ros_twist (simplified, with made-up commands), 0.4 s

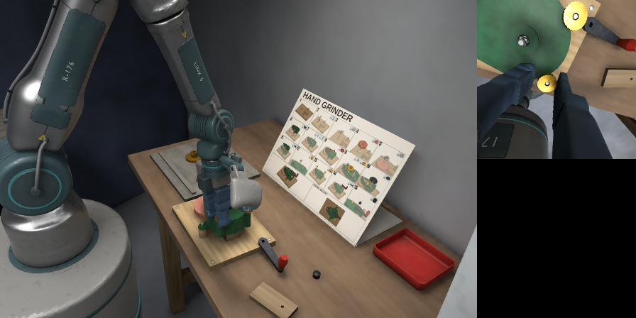R 350 -183 110, -3 -14 -99, -28 -95 14, 30. Base. Camera -213 -674 759, 66 52 -54, 62 -78 1

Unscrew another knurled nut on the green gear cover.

twist: {linear: {x: -0.023, y: 0.012, z: 0.002}, angular: {x: 0.02, y: -0.01, z: -1.92}}
gripper: {position: 0.030}
cmd_vel: {linear: {x: 0.000, y: 0.000}, angular: {z: 0.000}}
